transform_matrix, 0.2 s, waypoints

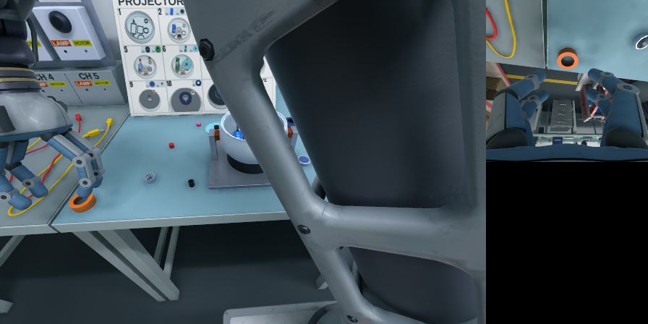R 539 469 821, -38 -8 -92, 20 -98 0, 64, tips 18 -40 147, 18 40 147, -18 40 147, -18 -40 147. Base. Head -4 43. Camera 317 184 1071, 73 -5 -68, -7 -100 0
matrix: 0.902 0.197 -0.384 0.539 0.182 -0.980 -0.076 0.469 -0.392 -0.002 -0.920 0.821; gripper: 0.064; thumb: 0.018 -0.040 0.147; index: 0.018 0.040 0.147; middle: -0.018 0.040 0.147; ring: -0.018 -0.040 0.147
base: 0.000 0.000 0.000
head: -0.068 0.752

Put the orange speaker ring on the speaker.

matrix: 0.902 0.197 -0.385 0.538 0.182 -0.980 -0.076 0.468 -0.392 -0.001 -0.920 0.810; gripper: 0.055; thumb: 0.018 -0.036 0.147; index: 0.018 0.035 0.147; middle: -0.018 0.036 0.147; ring: -0.018 -0.036 0.147
head: -0.070 0.752
